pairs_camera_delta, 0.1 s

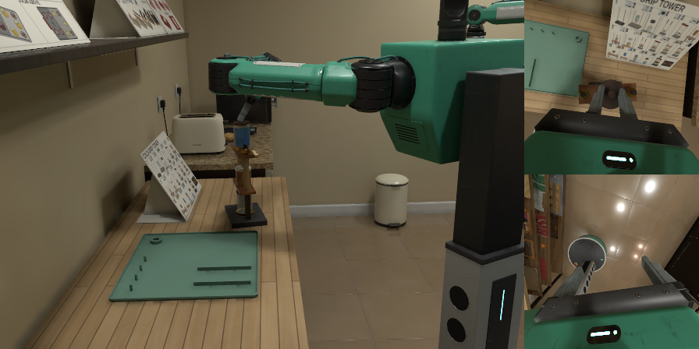R 760 -361 1854, 3 96 28, 90 -15 42, 110. L -74 -203 1822, -48 84 25, 0 -29 96, 27. Camera 1555, -3 -96 -29

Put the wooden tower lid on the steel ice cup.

R: position x=+0 y=+0 z=+0 rotation rx=+0.0 ry=+0.1 rz=+0.0 | L: position x=+2 y=-3 z=-1 rotation rx=+0.0 ry=+0.0 rz=+0.0
